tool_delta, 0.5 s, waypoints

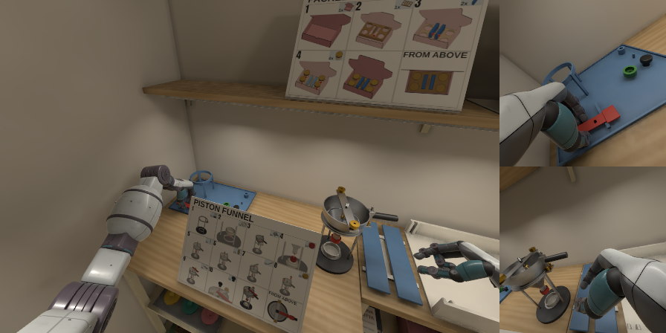R 492 521 330, -68 65 34, 46 0 89, 10, tips 21 37 153, 23 80 154, 8 54 93. L -309 662 730, -2 100 -4, -38 -5 -92, 21, tips 21 -37 153, 30 -78 155, 6 -79 155. Base. Camera 696, 0 52 85, 100 0 0

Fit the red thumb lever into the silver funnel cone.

R500499500499499501501t500500500i500500500m500500500 L501502504507500502501t500500500i500500500m500500500 B500500500
